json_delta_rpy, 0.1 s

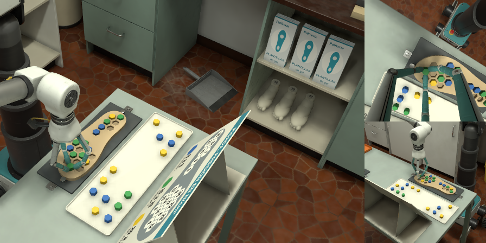R 368 -165 32, 0 0 -100, 1 100 0, 15, tips 0 -12 199, 13 8 199, -12 8 199. Camera 979 -755 1143, -29 61 -74, 86 51 9

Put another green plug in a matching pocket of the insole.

{"arm": {"position": {"x": 0.0, "y": -0.7, "z": -1.2}, "grip": 0.01, "thumb": {"thumb_x": 0.0, "thumb_y": -2.0, "thumb_z": 1.0}, "index": {"index_x": 5.0, "index_y": 2.0, "index_z": 2.0}, "middle": {"middle_x": -5.0, "middle_y": 3.0, "middle_z": 3.0}}}
